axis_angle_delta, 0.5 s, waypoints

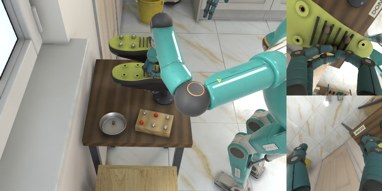R 420 -17 260, 0 0 -100, 0 100 0, 126, tips 0 -75 146, 12 74 147, -12 74 147. L 420 368 158, 0 0 -100, -47 -88 0, 0, tips 0 9 130, 12 -11 131, -12 0 127. Base. Camera -38 994 971, 41 -48 -77, -76 -65 1

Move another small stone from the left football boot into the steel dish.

right position: 0.0 0.0 0.0
left position: 0.0 0.1 1.0; rotation: 0.10 0.97 0.21 0.1; thumb: 0.0 -1.2 -0.8; index: 0.0 1.4 -0.7; middle: 0.0 0.3 -0.2
base: 0.0 0.0 0.0
